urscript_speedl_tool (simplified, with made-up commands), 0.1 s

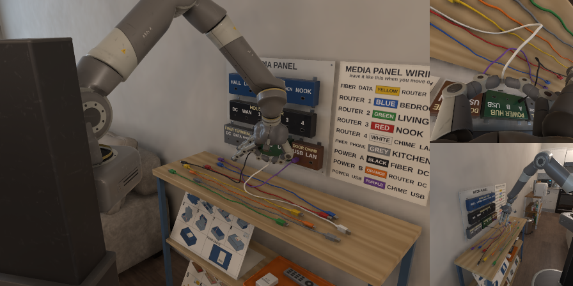R 187 452 1096, 8 94 35, -93 -6 36, 8, tips 0 -15 159, 30 126 155, 0 17 159, -30 125 157. Base. Camera 582, -1 33 95, 100 3 0

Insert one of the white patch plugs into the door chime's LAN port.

speedl(in_tool([0.039, -0.149, -0.008, 0.29, -0.12, 0.63]), a=5)
rq_move(255)
set_thumb([0.000, 0.000, 0.000])
set_index([0.000, 0.000, 0.000])
set_middle([0.000, 0.000, 0.000])
set_ring([0.000, 0.000, 0.000])
set_base([0.000, 0.000, 0.00])
